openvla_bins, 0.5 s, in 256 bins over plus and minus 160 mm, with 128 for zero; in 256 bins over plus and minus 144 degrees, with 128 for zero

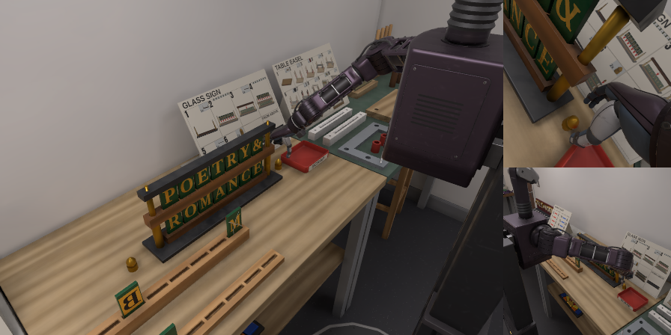R 95 -50 1220, 1 82 58, -93 -20 31, 56, tips 13 5 105, 20 73 105, 5 73 105, -8 34 56, -18 33 50. Base. Camera 729, -1 -82 -58

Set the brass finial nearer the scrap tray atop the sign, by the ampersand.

128 146 138 128 128 128 138 128 132 128 128 122 128 128 122 128 128 128 128 128 128 128 128 128 128
